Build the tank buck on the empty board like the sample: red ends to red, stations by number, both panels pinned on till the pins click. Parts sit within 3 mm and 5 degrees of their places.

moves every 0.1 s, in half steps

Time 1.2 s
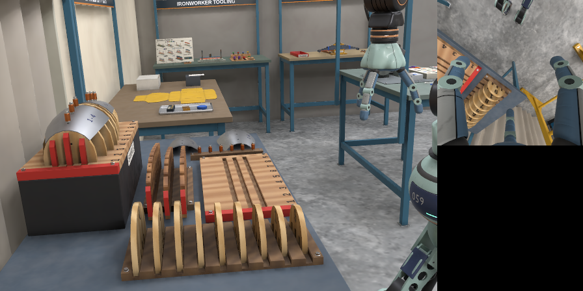C516 R591553510500600499527499404142t500418647i571541647m429541647e655467565

Rt500501500i499500500m501500500
R500500500500506500500t500512500i490494500m510494500
R500500500500518500500
R500500500500534500500t500511499i491495499m509495499
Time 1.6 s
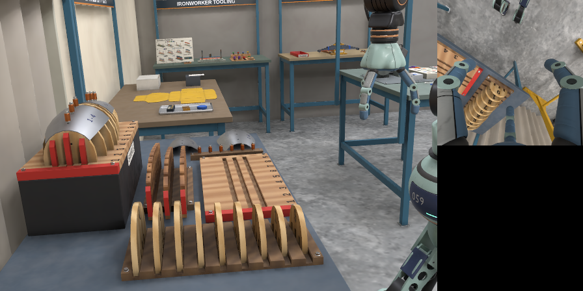C516 R591553510499600499518499402126t500429647i561535647m439535647e655467565

R500500500500548500500t500507499i491495499m509495499
R500500500500556500500t500506500i490495500m510495500
R500500500500560500500t500505500i490494500m510494500
R500500500500562500500t500506500i489494500m511494500
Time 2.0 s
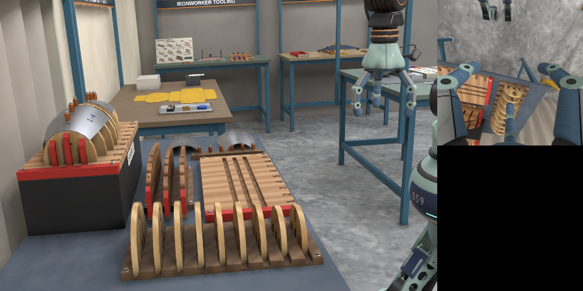C516 R591553510499600499475499403105t500436647i551530647m449530647e655467565

R500500500500560500500t500507500i490494500m510494500
R500500500500558500500t500508500i490494500m510494500
R500500500500558500500t500508500i490494500m510494500
R500500500500560500500t500508500i490494500m510494500
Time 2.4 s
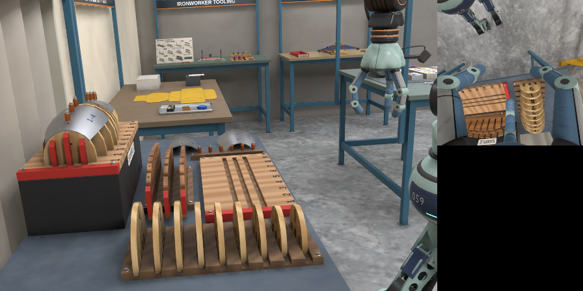C516 R591552510499600499435499424081t500446646i539523647m461523647e655467565

R500500500500560500500t500509500i490494500m510494500
R500500500501560498500t500509500i490494500m510494500
R500500500501560498500t500512500i490494500m510494500
R500500500500552500500t500512500i489494500m511494500
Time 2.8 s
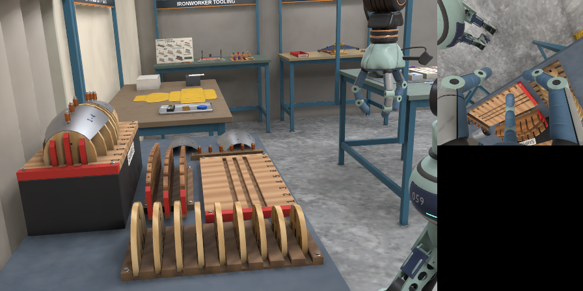C516 R591553510500600500408500460055t500458647i528516647m472516647e655468565

R500500500499538502500t500512500i491495500m509495500
R500500500500520500500t500512500i495497500m505497500
Rt500512500i497498500m503498500
Rt500504499i493496498m507496498
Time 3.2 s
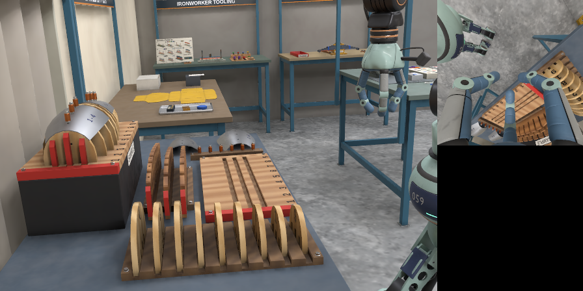C516 R591553510500600500404500472034t500473647i521512647m479512647e655468565

Rt500517493i476486487m524486487
Rt500506498i493496497m507496497
Rt500516494i485491491m515491491 B503501498
Rt500496502i508505504m492505504 B512503495
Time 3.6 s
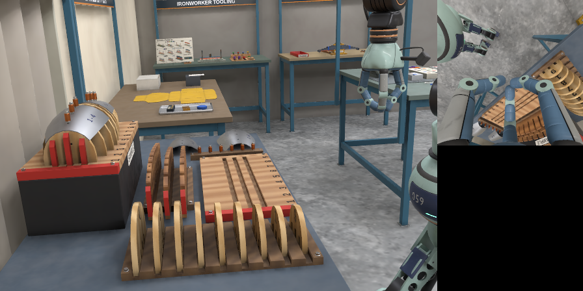C516 R591552510500600499404500472004t500485642i506503640m493503640e655468564

Rt500494504i512507506m488507506 B525506489
B537509484
B547512479
B554513476
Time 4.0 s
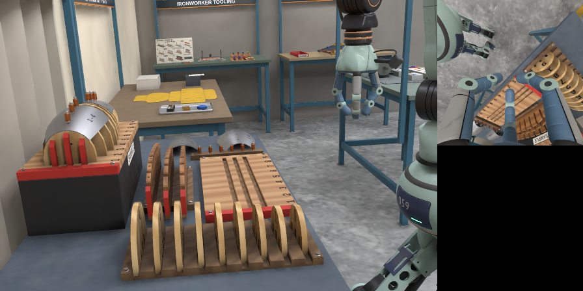C516 R572552505500600499403500477028t500477647i519511647m481511647e642467557

B560514474
Rm499501500 B562514473
B561514474
B559514474
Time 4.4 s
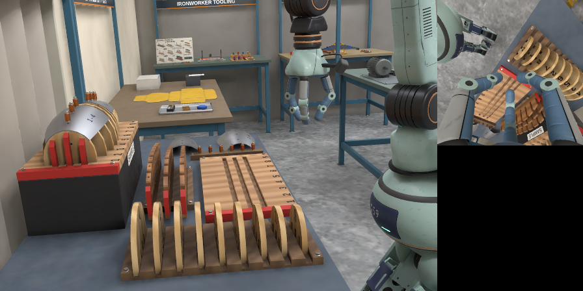C516 R543553499500600499401500485030t500476647i519511647m480511647e617467546

B553513476
B544511480
B535509484
B524506489
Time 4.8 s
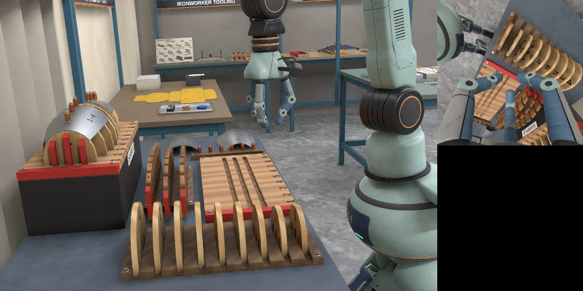C516 R522553496501600500400501491030t500477647i519511647m480512647e597467538

B512503495
hold
hold
hold
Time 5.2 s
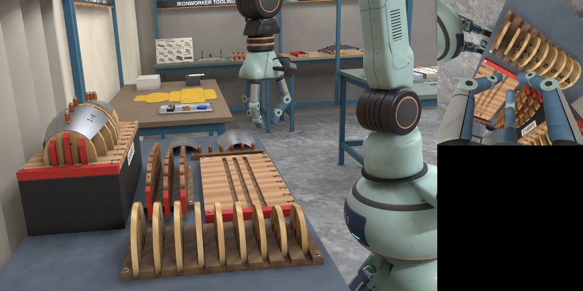C516 R521552496500600499400500492030t500477647i519511647m480512647e594468537

hold
hold
hold
hold
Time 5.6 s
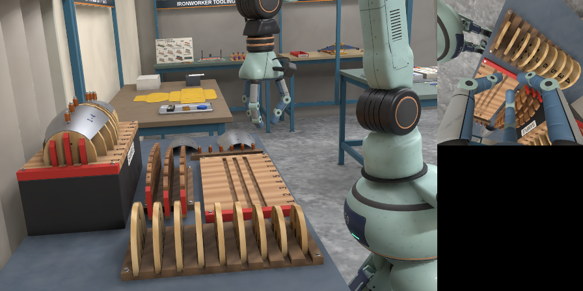C516 R521553496500600500400500492030t500477647i519511647m480512647e594467537

R493504510
R482510525
R467520549
R454528569
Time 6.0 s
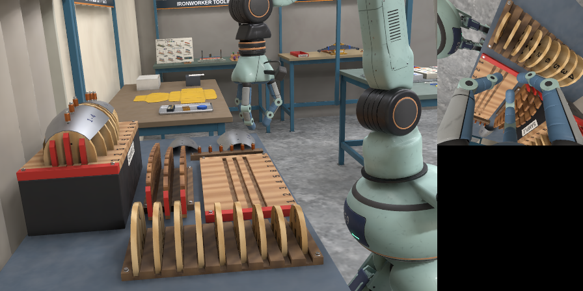C516 R516556504500600499400500492030t500477647i519511647m480512647e593468536

R441536590
R431542601
R430544605
R429544606
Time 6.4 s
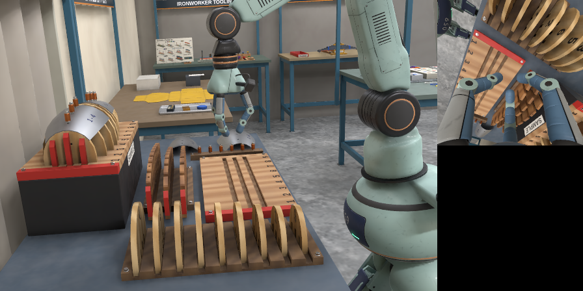C516 R501565526501600499400501492030t500477647i519511647m480512647e583470535

R430542605
R430542605
R430542605
R430544605
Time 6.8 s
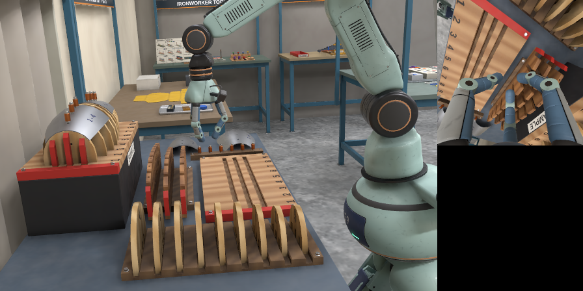C516 R485574549501600499400501492030t500477647i519511647m480512647e566476538

R430544605
R431546601
R445556581
R464564552501500503500
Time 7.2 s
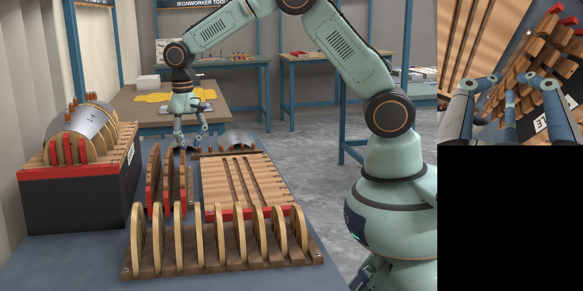C516 R472585568501600499400500492030t500477647i519511647m480512647e549486547

R482556527
R492536508
R498518499
R502512496
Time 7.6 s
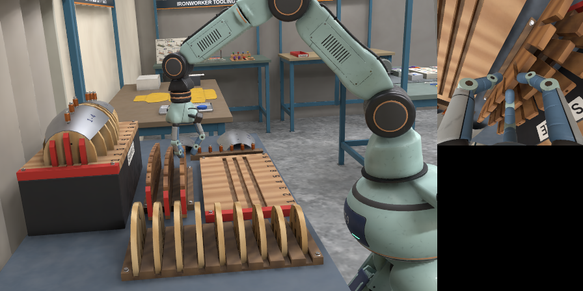C516 R470591570499600500400499492029t500477647i519511647m481510645e545490549

hold
Rm498502502
Ri501501500m498502503
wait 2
R494506499499502497500m497503503
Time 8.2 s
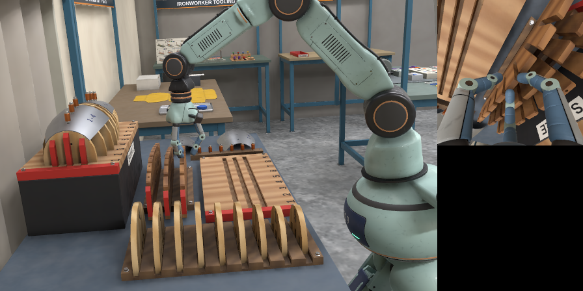C516 R470591570498600501400498492029t500477647i520512647m481510645e545490549

R487504505
R482514507500502500500m496503503
R483524508502502501500t500507500i495497500m502498502
R489532504501502498500t500506499i496497499m500499501
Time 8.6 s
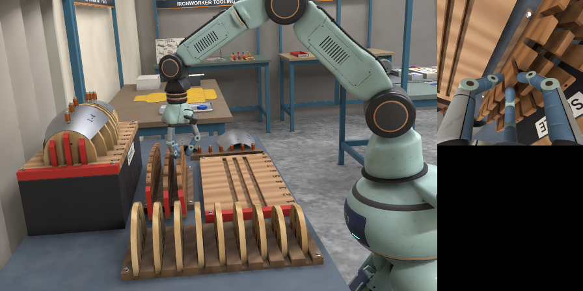C516 R466592572497600502400498494023t500480647i521510647m487506643e543492550

R496538500t500505498i492496497m502499501
Rm501502501
hold
R504534500
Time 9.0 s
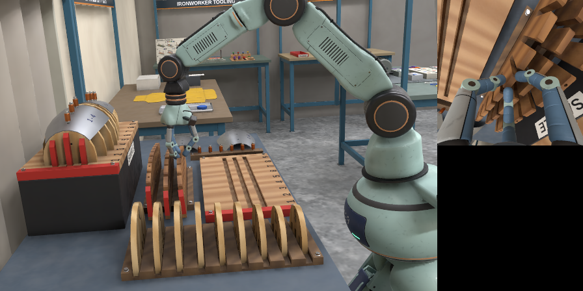C516 R465592572497600502400497494020t500483645i521506645m487504641e542492550

hold
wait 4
R503530499
R503520499
R504504500
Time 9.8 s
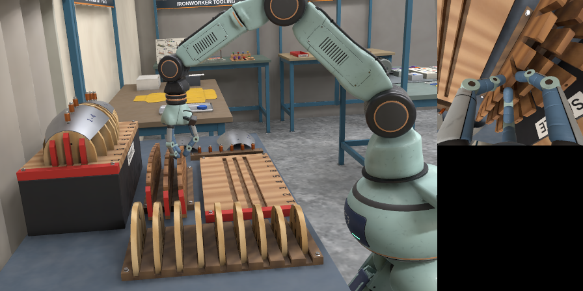C516 R466592572497600501400497494020t500483645i521507645m487504641e542492550

R511476500m501503503
R526450501i492500498
R562458503t500502499i495499498m503499499
R597484503t500504499i496498499m504498499
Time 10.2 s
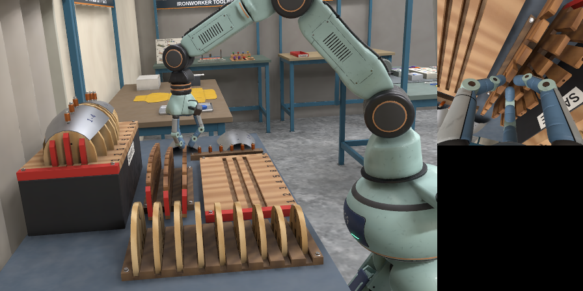C516 R473585573498600501400499494015t500483645i513507644m488507644e550486549

R610500503t500501502i501501503m499501503
R614502504t500500502i501501503m498501503
R614502504t500501502i501500503m499501503
R610500503498500499500t500504501i497498501m502499501
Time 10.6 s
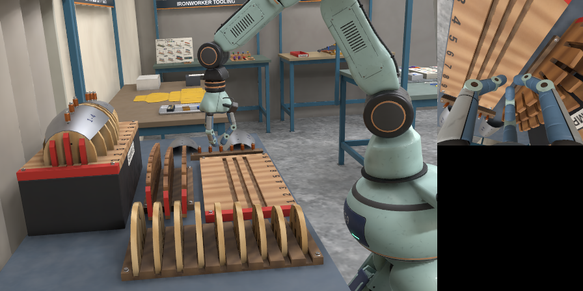C516 R497585574498600501400498494014t500485646i513508646m487507646e566476545

R606502503t500506497i492495496m508496496
R591502503t500519490i476487484m523486484
R565502502t500506497i492495496m508495496
R540500503t500512494i485492490m514492490
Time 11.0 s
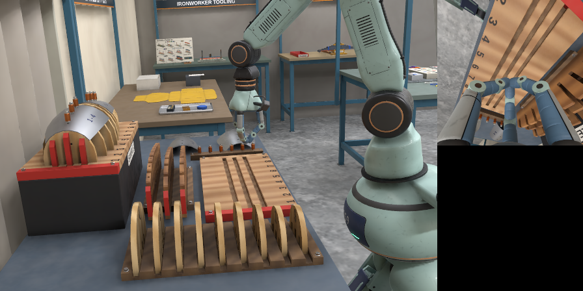C516 R517586575498600501400498494000t500492644i506503643m494503643e579471542

R517500501t500506497i491495495m509496495
Rt500495502i505503503m495503503
Rt500497501i502501501m498501501
hold
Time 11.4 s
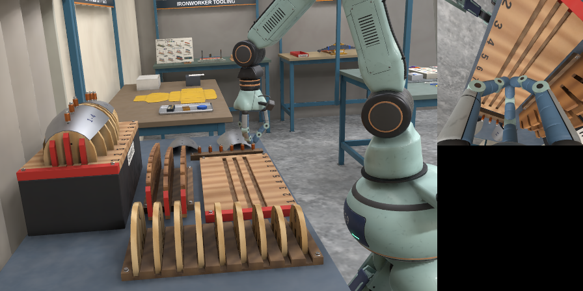C516 R519586575498600501400498494003t500489645i508504645m492504645e581470541

Rt500503499i496498498m504498498
Rt500509496i489494494m511494494
Rt500514492i483490488m517491488
Rt500510495i487493492m512493492
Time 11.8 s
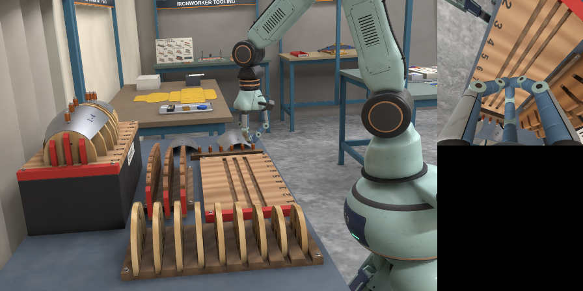C516 R519586575498600501400499494000t500492644i506503644m494503644e581470541

Rt500489502i511506503m489506503
R488500501t500484503i515509503m484509503
R470500500t500485502
R442498498m491505501
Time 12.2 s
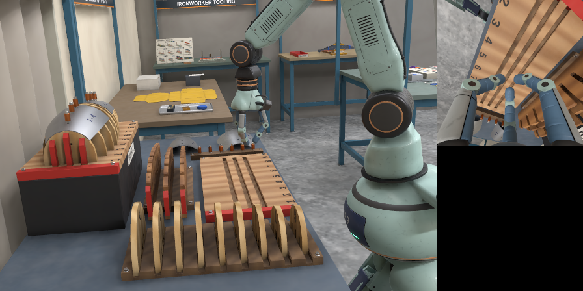C516 R516585575498600501400498494024t500479647i517509646m483509646e579471542

R416498498
R392496498501500498500
R376496498i500501500m500501500
R372496498t500501500i499500500
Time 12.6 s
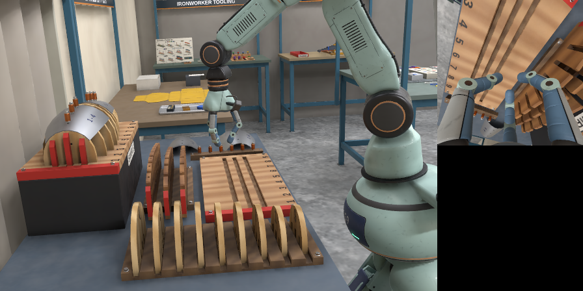C516 R493584574500600501400500494031t500476646i521511647m479511646e563477546

R372496498
R385500497
R405506497502500501500
R444516499
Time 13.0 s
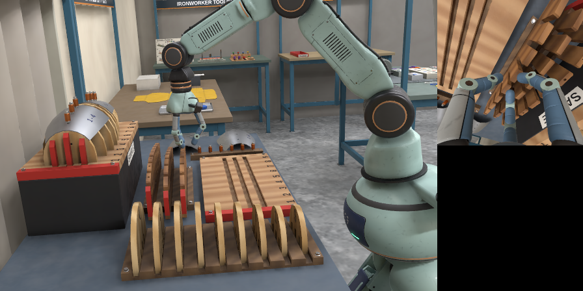C516 R469584573501600501400501494030t500477646i520511647m480512646e546489549

R476524500
R496516500499500502500
hold
hold
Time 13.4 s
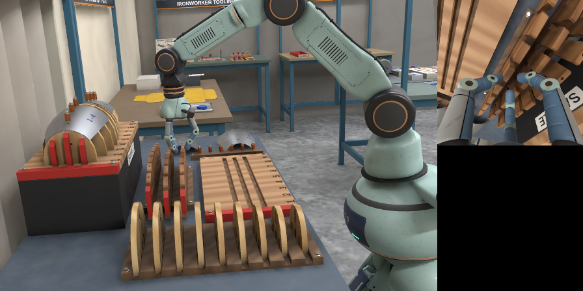C516 R466588573500600501400500494030t500477646i520511647m480512646e543492550

hold
hold
R500508500
R500518500
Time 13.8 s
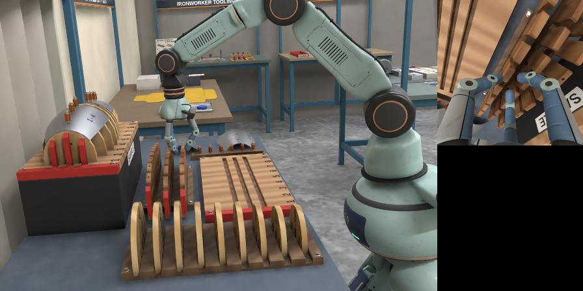C516 R466589573500600501400500494030t500477646i520511647m480512646e543492550

R501530498499500502500
R501538498t500505500i495497500m504497500
R503534499t500511500i490494500m510494500
R503524499i493496500
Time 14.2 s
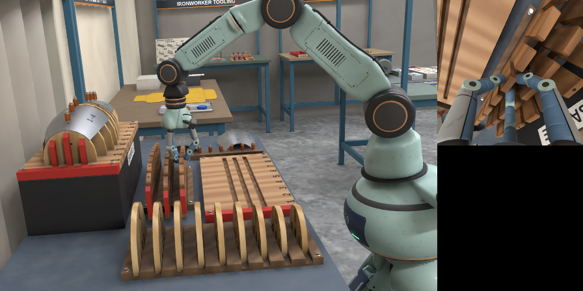C516 R466596573499600501400499494018t500483647i514509647m485509647e541494550

Rt500505500i495497499m504498500
R500504500t500501499m502498500
Rt500513493i485489490m514490491
Rt500524486i473482480m526483480
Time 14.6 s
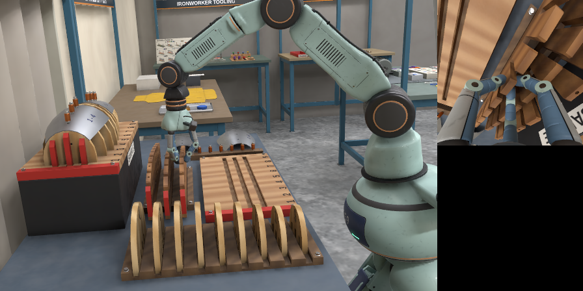C516 R466597573499600501400499494009t500484647i508507645m492507645e541494551

Rt500531479i468479471m532480471
Rt500532478i474480475m525480476
Rt500532478i475480476
Rt500532478i475479475m527481473
R500496500i475478475m527480472
R500486500
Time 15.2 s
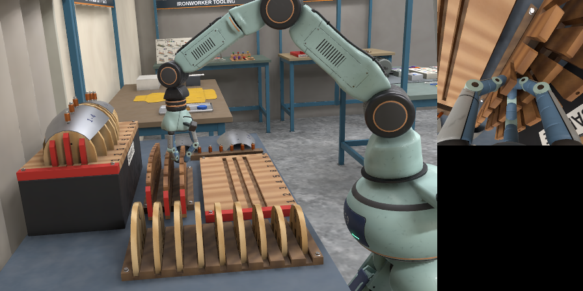C516 R466597573499600501400499494005t500485646i505507644m495507643e541494551

R502470501
R509448500
R524432500i471480471
R563452501
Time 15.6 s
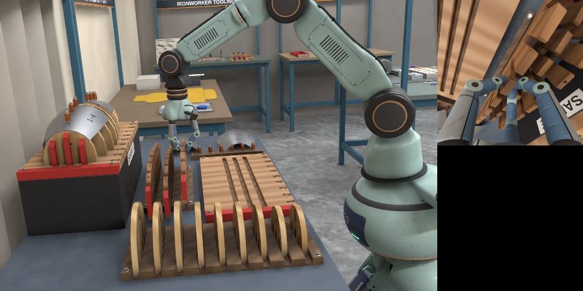C516 R468587573499600501400499494005t500485646i505507644m495507643e546490550

R597482503
R612498504500500500500
R615500503
R615500503498500499500m527480473
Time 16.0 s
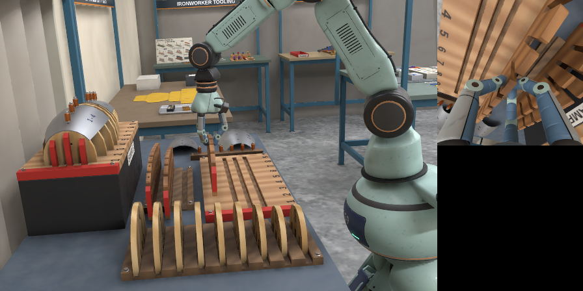C516 R491585574498600501400498494005t500485646i505507643m495507643e562478547

R610500503
R601500503
R591500503
R567500501t500531479
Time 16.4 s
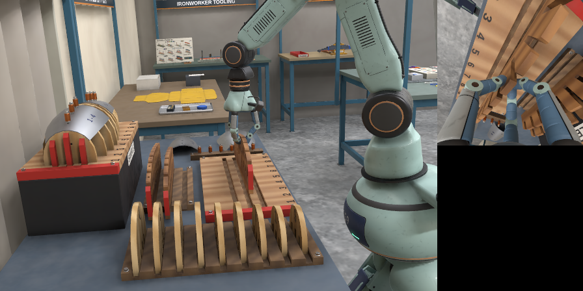C516 R514586575498600500400498494005t500485646i505507643m495507643e577471543

R539498500
R517498501
hold
hold
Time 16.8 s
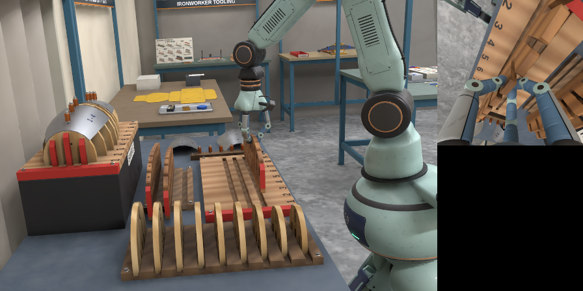C516 R519586575498600500400499494005t500485646i504507643m495507643e581470541

hold
hold
R500500500
R499506502503500499500
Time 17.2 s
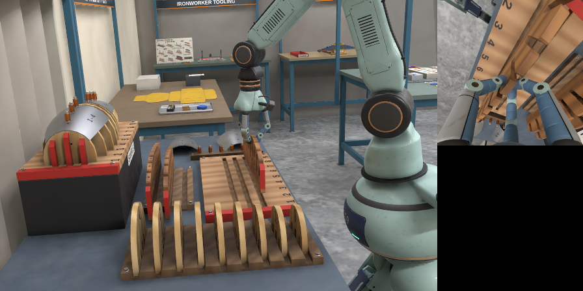C516 R519586575499600500400499494005t500485646i504507643m495507643e580470541

R499510502503498499500
R499510502503498499500
R500508500i472479472
R500508500503498499500
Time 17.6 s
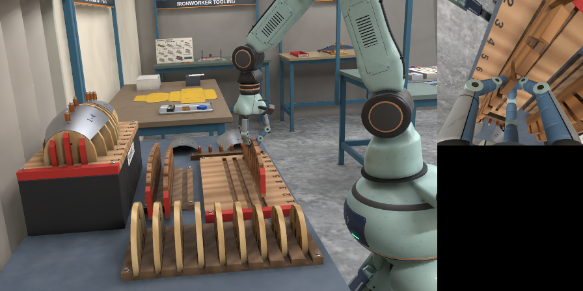C516 R519589575500600502400500493005t500485646i504507643m495507643e579471542

R499510502
R499510502503498499500
R499508502503500499500
R500508500
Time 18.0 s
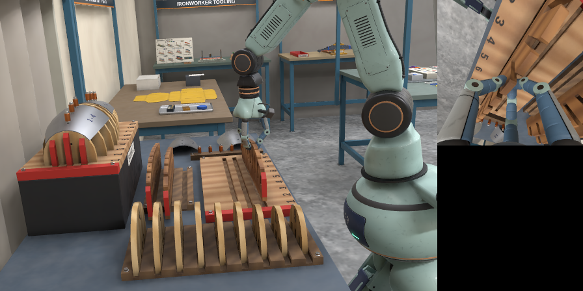C516 R519591576500600504400500492005t500485646i505507643m495507643e577471543

R502510501
R500508504
R499508506
R500508504502500501500
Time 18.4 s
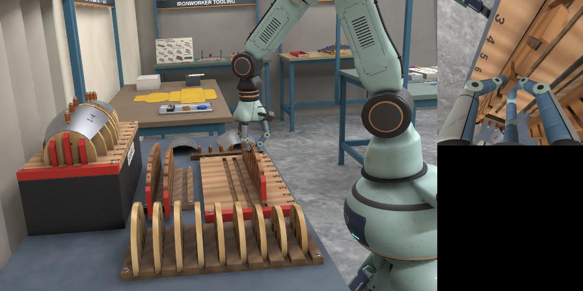C516 R519594577500600504400500492005t500485646i505507643m495507643e575472544

R500508500504500502500
R499508497504500500500
R501508498504500500500
R501510498
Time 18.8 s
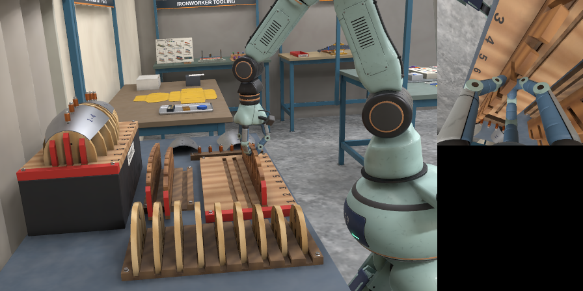C516 R519596576500600506400500492005t500485646i505507643m495507643e575472544

R500508500
R500504500
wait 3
Rt500525485i478484480m522484481
Rt500509496i491494495m508494495
R500502500t500499500i501500500m499500500
Rt500497500i503501500m497501500
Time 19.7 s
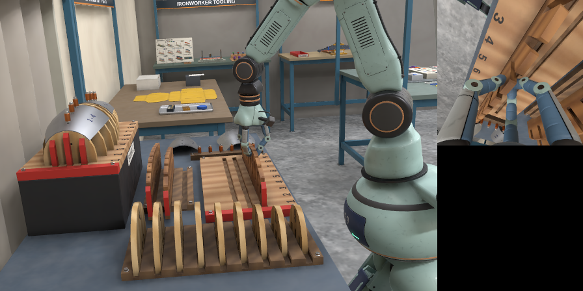C516 R519596576500600507400500492009t500483647i506508644m493508644e574472543

Rt500496500i504502500m496502500
Rt500494499i509503501m492503501
Rt500494499i512503502m491503502
Rt500498500i510502502m492502502
